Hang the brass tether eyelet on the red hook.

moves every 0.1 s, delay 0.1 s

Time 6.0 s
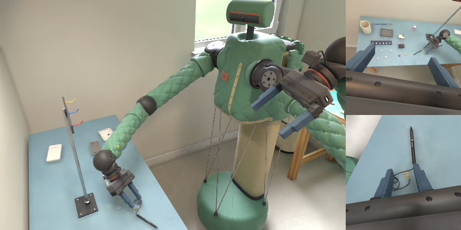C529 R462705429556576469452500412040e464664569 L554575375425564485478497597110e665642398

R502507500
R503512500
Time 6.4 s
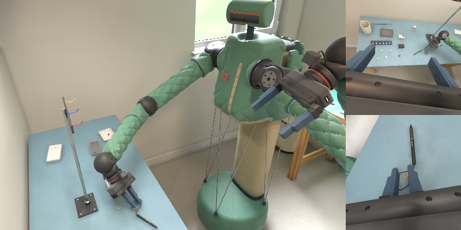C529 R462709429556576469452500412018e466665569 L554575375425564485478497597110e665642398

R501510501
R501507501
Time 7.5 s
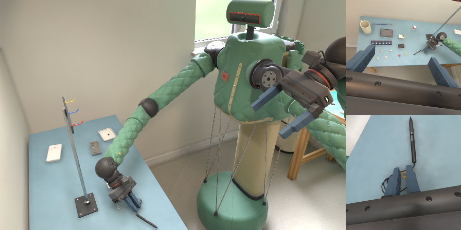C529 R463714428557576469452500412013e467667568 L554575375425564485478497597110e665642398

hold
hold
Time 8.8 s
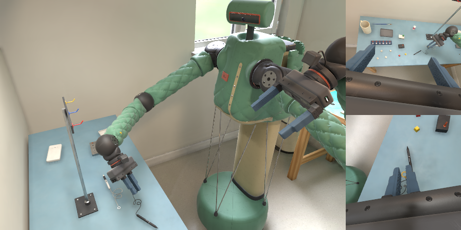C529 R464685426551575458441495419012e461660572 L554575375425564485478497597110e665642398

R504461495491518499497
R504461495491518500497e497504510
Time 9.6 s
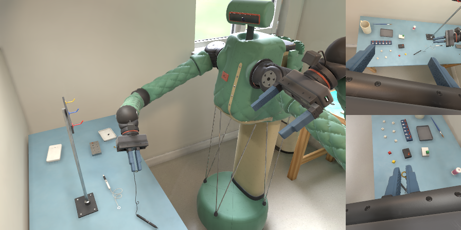C529 R467653421518559421409480464012e454659585 L554575375425564485478497597110e665643398

R504462496492518500497
R504461496491518500497e507503486
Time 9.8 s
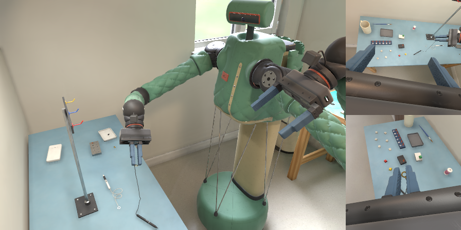C529 R468645420507555417405478477012e454658585 L554575375425564485478497597110e665643398

R504461496491518500497
R504462496491518500497
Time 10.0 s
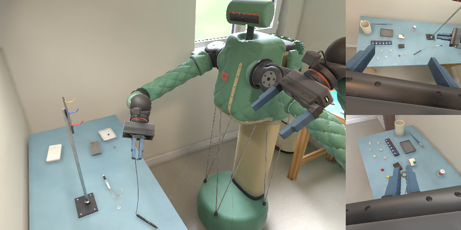C529 R468637419496549413403477491012e455658584 L554575375425564485478497597110e665643398

R504461496492518500497
R505461497492518500497
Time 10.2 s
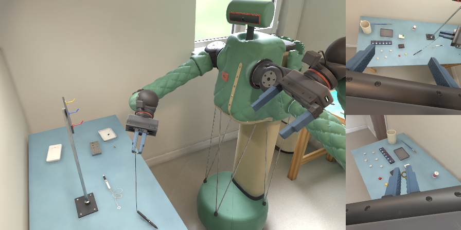C529 R469630418484544411403477506012e456659580 L554575375425564485478497597110e665642398

R504461497491518501497
R505461497491518501497
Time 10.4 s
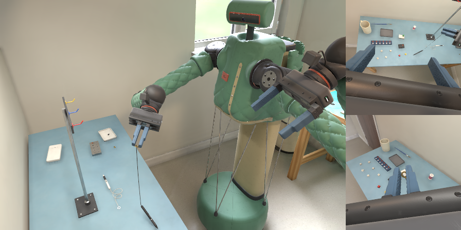C529 R470621417473539412404478520012e458659576 L554575375425564485478497597110e665642398

R504462497492518500497e513489470
R502468498493515500497e495462483
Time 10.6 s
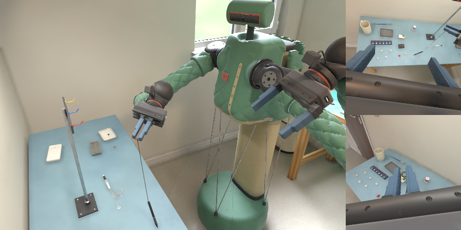C529 R471613416462533414408479533012e461659570 L554575375425564485478497597110e665642398

R500473500494512501497e479437498
R496475503495511501497e476424503
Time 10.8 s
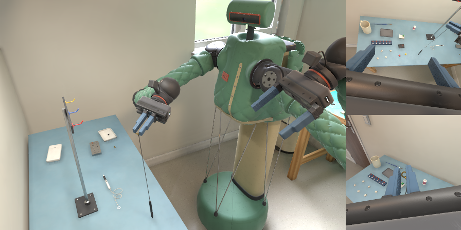C529 R471607415453529417412481544012e461652567 L554575374425564485478497597110e665642398

R493476505495512500497e482422502 L500498503
R486476507494514500497e487422504
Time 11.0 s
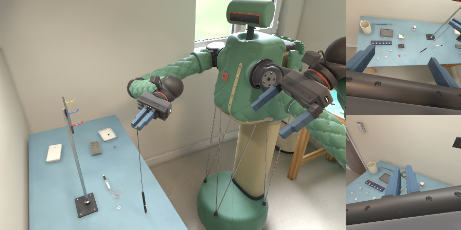C529 R470603415446525420416482551012e455636569 L554575375425564485477497597110e665642398

R481479510494514500497e492427503 L501498501
R478486512494513499497e497441503
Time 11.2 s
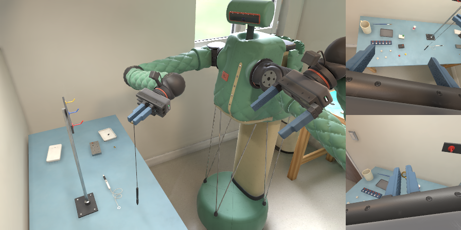C529 R467598417437521425422485561012e451619570 L554575375425564485478497597110e665642398

R477493513495513499497e501453501
R478496513495512500497e503461500
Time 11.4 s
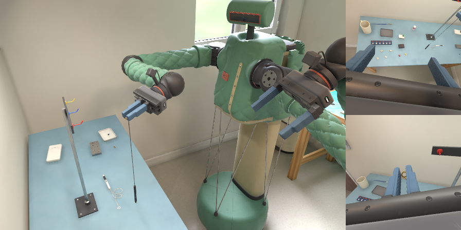C529 R462596419431518430428488569012e450606572 L554575374425564485478497597110e665643398

R479499514495512500497e504469499
R478499514494512500505e505474497
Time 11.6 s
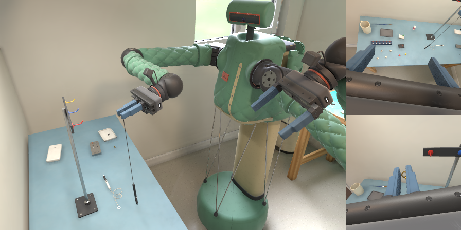C529 R457596421425515436435491575012e450597574 L554575375425564485478497597110e665642398

R479500514495512500500e506480494
R478501514495512500500e506486493
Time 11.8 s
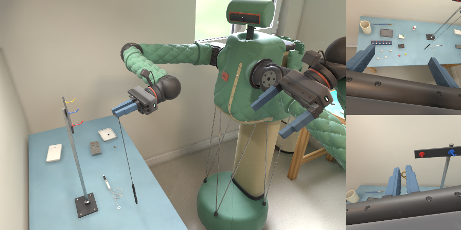C529 R452596424419513442441494581012e450590574 L554575375425564485478497597110e665642398

R481500512495511500500e506490492
R485500510496509500500e505496492
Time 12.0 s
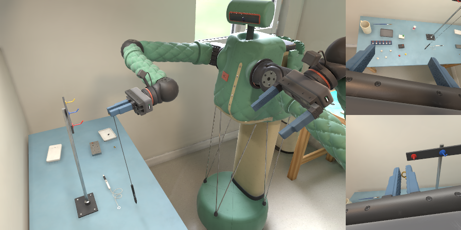C529 R447597427415511449448497586012e451586574 L554575375425564485478497597110e665642398

R491499507498506500500e505498491
hold
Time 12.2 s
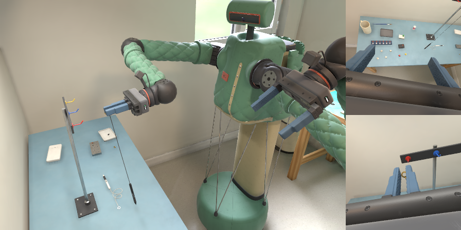C529 R445597428412510454453499588012e452584574 L554575374425564485478497597110e665642398

hold
hold
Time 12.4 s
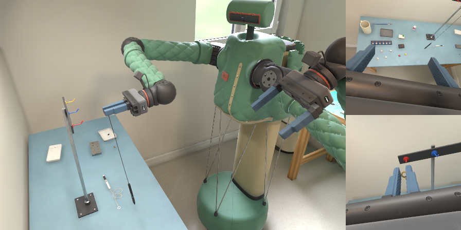C529 R444597428411510455455499589012e452583574 L554575375425564485478497597110e665642398

R501498502
hold
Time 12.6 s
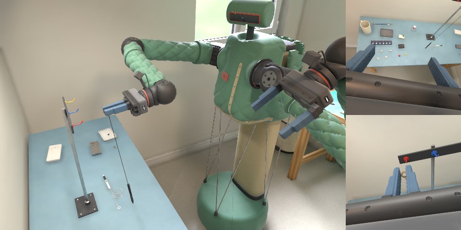C529 R444597428411510455455499589012e452583574 L554575375425564485478497597110e665642398

R501499502
hold
